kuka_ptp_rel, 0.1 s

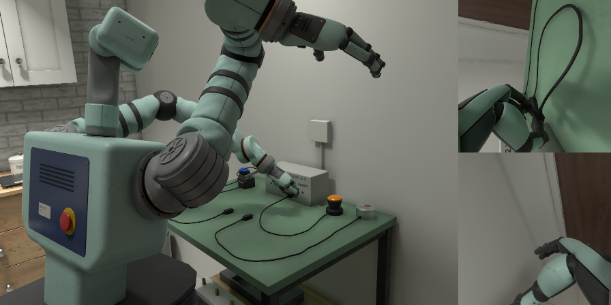R joints 139 18 44 134 -55 -130 39, 227 -445 434, 86 -6 -51, -19 -96 -21, 81, tips 13 -10 103, 18 89 104, 3 90 105. L joints 123 17 -126 69 21 15 48, 605 -138 44, 57 -17 -81, 28 96 0, 4, tips 15 -27 91, 15 -49 92, 6 -38 53. Torso joints 184. Base. Camera -306 -647 424, 75 62 -22, 63 -78 -6

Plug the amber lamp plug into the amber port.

L: PTP_REL {A1 -0.32, A2 -0.71, A3 -0.44, A4 -1.69, A5 -0.32, A6 1.14, A7 0.10}
L: GRIP(0.0)
